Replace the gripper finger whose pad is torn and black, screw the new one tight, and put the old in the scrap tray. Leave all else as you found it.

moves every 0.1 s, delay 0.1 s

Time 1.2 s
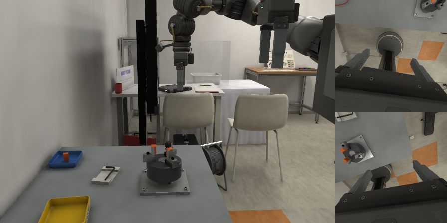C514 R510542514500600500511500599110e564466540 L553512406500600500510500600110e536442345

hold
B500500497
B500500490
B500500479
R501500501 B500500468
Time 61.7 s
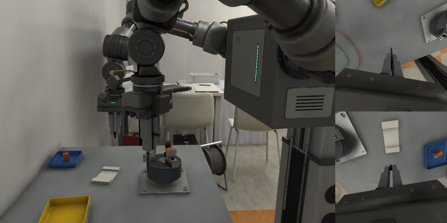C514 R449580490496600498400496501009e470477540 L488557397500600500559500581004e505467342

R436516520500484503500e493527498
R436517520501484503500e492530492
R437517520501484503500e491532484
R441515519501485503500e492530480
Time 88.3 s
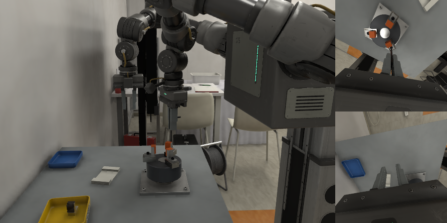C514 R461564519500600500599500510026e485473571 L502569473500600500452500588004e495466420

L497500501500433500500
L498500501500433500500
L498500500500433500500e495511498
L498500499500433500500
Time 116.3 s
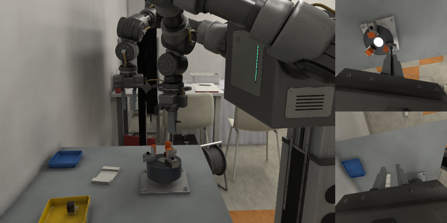C514 R461564519500600500599500510026e485473571 L501572472500600500538500592005e496465422

L500494501500480500500
L500487500500490500500
L500475500
R501498497498500500500 L499467499502499500500
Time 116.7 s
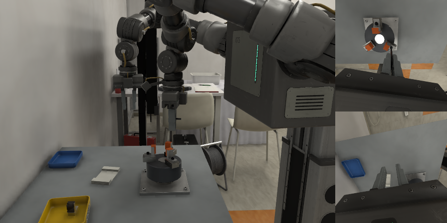C514 R461564520500600500599500510026e485473571 L501569472499600500518500598004e496464421

R503492486492499499500 L490469500509496501500
R506484472485498498500 L478477500517492502500
R508474456476497496500e513503519 L464480500527488502500
R510468445470497495500e514508522 L456476500535486502500
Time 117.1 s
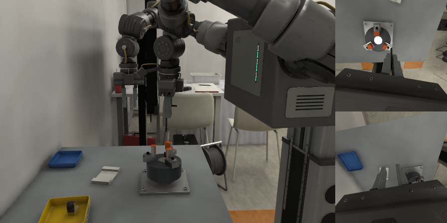C514 R463560513502599487599499512026e487473573 L496558472497599514512486598004e496459410

R511463440466497495500e514513523 L452472500540485500500
R512462440466497495500e510520521 L453471500539485499500
R510465449470497496500 L458475499534487498500
R508472461476498497500 L467480499527491498500
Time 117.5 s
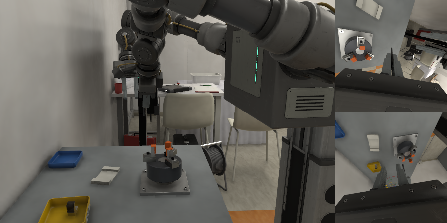C514 R467546490509585448599499516026e491477581 L478547472490580559493441580004e490470376

R505483478485499498500 L480488500517495499500
hold
R501499499
hold
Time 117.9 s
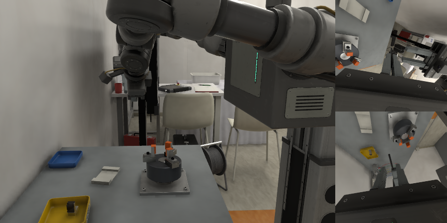C514 R468540483512575434598500518026e492482584 L471543472486567573488426566004e490481361

hold
R501507492 L500500499
R502514486499499500500
R503518483
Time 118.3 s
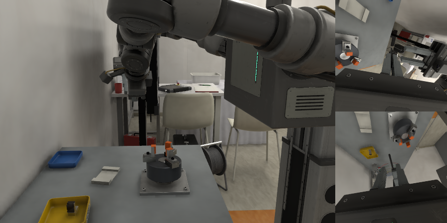C514 R469542481512574434598500518026e492483583 L471543472486567573488426566004e490481361

R503517484
R503513488
R502509492
R501505496
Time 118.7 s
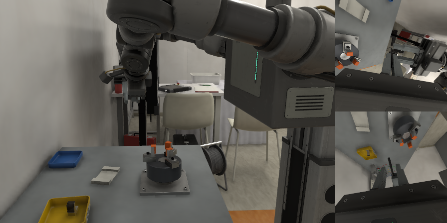C514 R469548476513574434598500519026e487486579 L471543472486567573488426566004e490481361

hold
R500500500
R500499500500500500474
hold
hold
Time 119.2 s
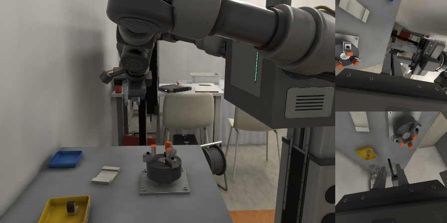C514 R470549475513574434598500519026e486486579 L471543472486567573488426566004e490481361

hold
R500500500
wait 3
R500500500 L501499500500500500522
hold
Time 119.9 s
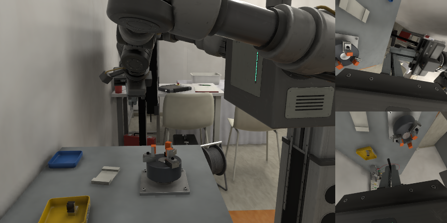C514 R470549475513574434598500519004e486486578 L471543472486567573488426566004e490481361

hold
L500500500
hold
hold
L501496495
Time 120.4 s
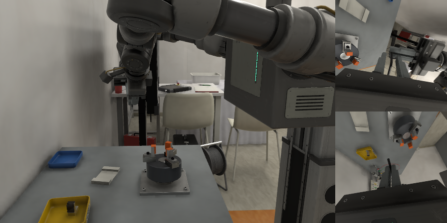C514 R470549475513574434598500519004e486486579 L471543472486567573488426566026e490481361

L503488487
L504479477
L506473471
R499503499503505496500 L509482462492500498534
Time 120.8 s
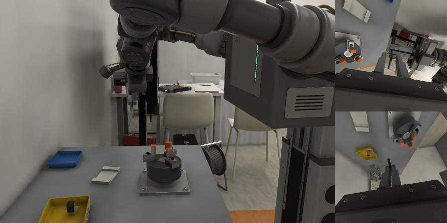C514 R470549475513574434598500519004e486486579 L472538466486567573488426566026e492479357

R497509498506514489500 L513502452477500495500e518456499
R493517497511526481500 L517520442462500492500e515444523
R491523498514535475500 L519527434453499491500e512443542
R489527497516542472500e483499474 L519525435454499491500e509453549
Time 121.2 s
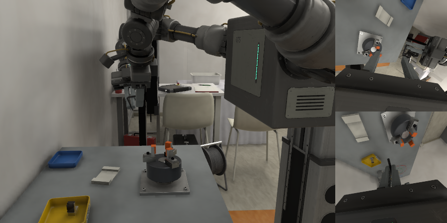C514 R468553474511578438598482495004e484486576 L478539447491588547484452586060e499464354

R489528496517545472500e482500471 L516519442460499492500
R488527495517546473500e482502470 L511513458471499494500
R489527494516548475500e483504470 L506507477
R489527495516549477500 L502503492494500499500
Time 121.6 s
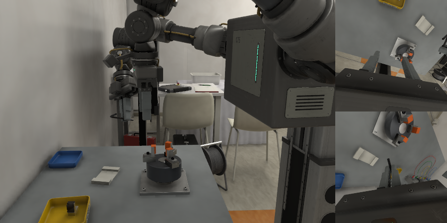C514 R464564472509587451565457437004e477487565 L484546427500600503480498598060e502450370

R489527496516550479500
R489526496515551480500
R489527496515552482500
R489527496515552485500e487511467
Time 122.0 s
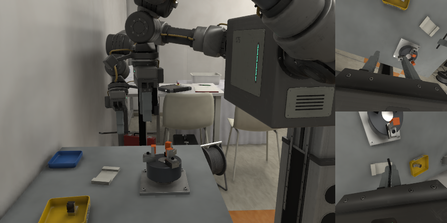C514 R459574471507593464498465407004e472490554 L484546426500600500480500598060e501449373

R489526495514552487500e489510465
R489526495514553489500
R489526496513554491500
R489526496513555493500
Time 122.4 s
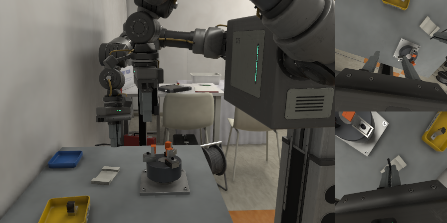C514 R455585469504598479433487427004e467495541 L484547427500600500480500598060e502450373

R489527496513555495500
R489525496512553497500
R490523496511551499500e497512464 Le499500500
R492523497508539500500e498505470
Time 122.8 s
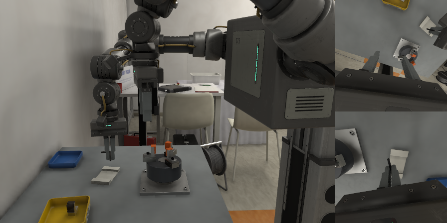C514 R451595468501600495401500490004e465503528 L484546427500600500480500598060e502450373

R496524498504521500500
R499520500
hold
R500503501
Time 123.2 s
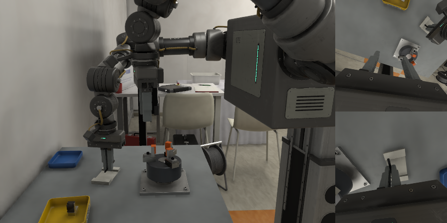C514 R449603467500600500401500517004e464507519 L484547426500600500480500598060e501450373

hold
hold
R500506500
R500512500
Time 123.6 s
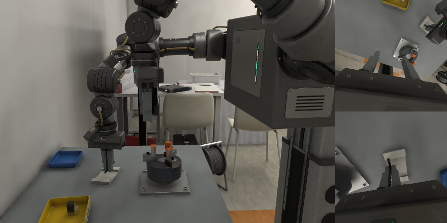C514 R449603467500600500401500516004e464507519 L484546426500600500480500598060e501450373

R500515500
R500512499500500501500
R500509499
R500506500
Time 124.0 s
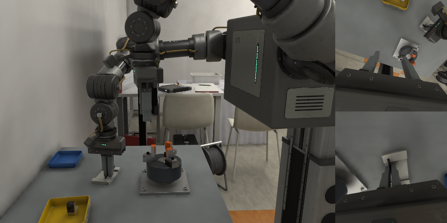C514 R449609467500600500401500516004e465510519 L484546427500600500480500598060e501450373

R500503500
hold
hold
R500501500499500500522
hold
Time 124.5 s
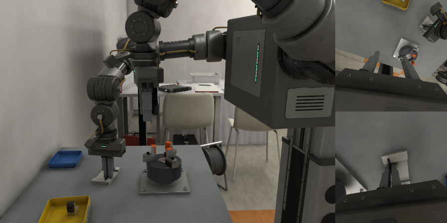C514 R449609467500600500401500516004e465511518 L484546427500600500480500598060e501450373

hold
hold
R501495500
R501485500
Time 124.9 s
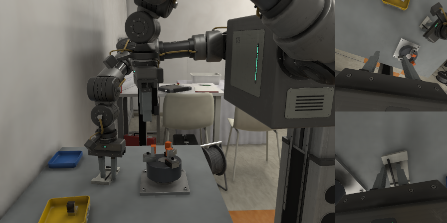C514 R449610467500600499401500516026e465512519 L484547427500600500480500598060e501450373

R500470500500500500534
R500455500
R500446501e501454503
R500442500e503447501
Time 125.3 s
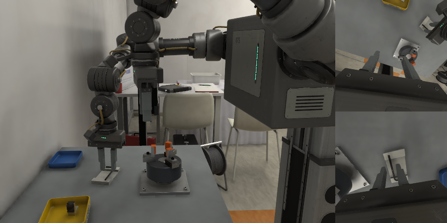C514 R449600467499600499401500516030e464505521 L484547427500600500480500598060e501450373

R501449500e504456501
R501460500e505466501
R500476501e504477500
R499488500
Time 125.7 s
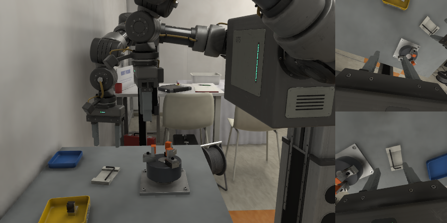C514 R449580467499600499401499516060e466488522 L484546426500600500480500598060e501450373

hold
R500500500
hold
hold
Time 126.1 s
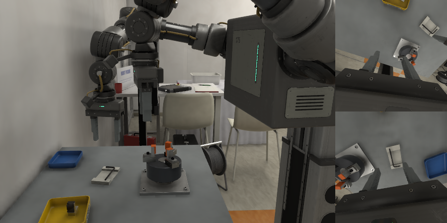C514 R449577467500600499401500516060e466485521 L484546427500600500480500598060e501450373

hold
hold
hold
hold
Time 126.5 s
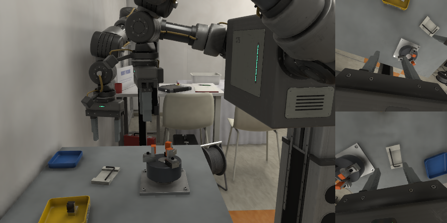C514 R449577467500600499401500516060e466485522 L484546427500600500480500598060e501450373

hold
hold
hold
hold
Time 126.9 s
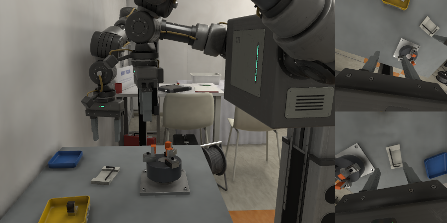C514 R449577467500600499401500516060e466485522 L484546427500600500480500598060e501450373

done
